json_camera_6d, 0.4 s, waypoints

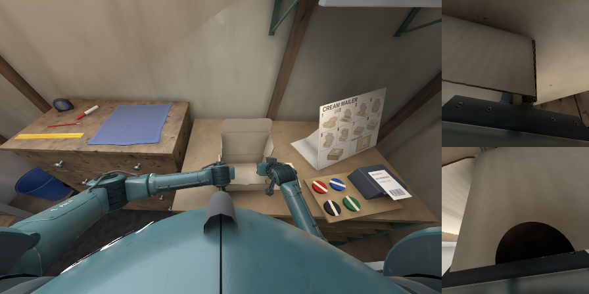R 203 85 690, -1 -4 100, -100 0 -1, 2. L -6 114 672, -2 12 99, -100 2 -2, 9. Base. Head 0 49. Camera 604, 0 -66 -75
{"right": {"position": [0.203, 0.085, 0.690], "rotation": [-0.003, 0.999, 0.036, -1.000, -0.003, -0.005], "gripper": 0.002}, "left": {"position": [-0.006, 0.114, 0.672], "rotation": [0.017, 0.993, -0.117, -1.000, 0.015, -0.021], "gripper": 0.009}, "base": [0.000, 0.000, 0.000], "head": [0.000, 0.850]}

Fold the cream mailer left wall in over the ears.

{"right": {"position": [0.205, 0.088, 0.693], "rotation": [-0.009, 0.999, 0.041, -1.000, -0.009, -0.003], "gripper": 0.030}, "left": {"position": [-0.005, 0.116, 0.672], "rotation": [0.019, 0.993, -0.120, -0.999, 0.016, -0.027], "gripper": 0.006}, "base": [-0.001, 0.000, 0.000], "head": [0.000, 0.850]}
